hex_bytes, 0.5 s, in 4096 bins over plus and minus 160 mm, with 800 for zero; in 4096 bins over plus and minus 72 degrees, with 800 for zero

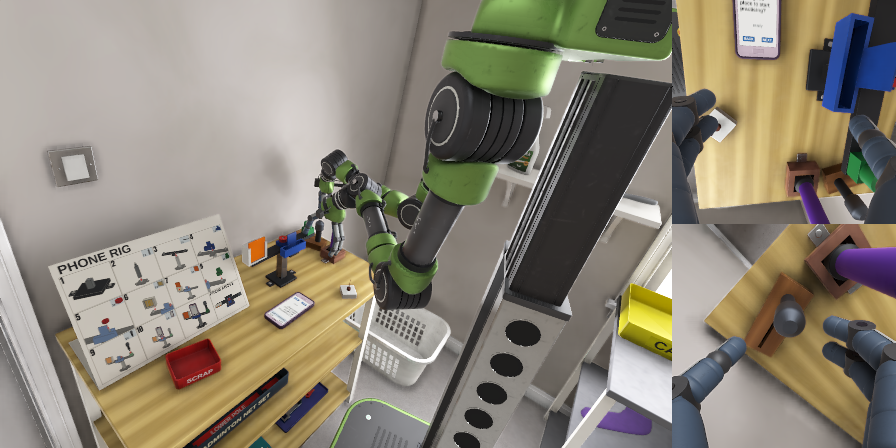R 25 611 1253, -2 100 0, 22 0 -97, 62, tips 0 -40 145, 12 39 147, -12 39 146. L 24 576 959, -25 97 -5, -75 -16 65, 109, tips 0 64 146, 12 -62 147, -12 -63 147. Base. Camera 776, 6 47 88, 99 -13 0

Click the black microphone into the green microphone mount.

7F480983B80080080080A800800800800800800800800800A954C3BD78B373F7E1226800800800800800800800800800800800800
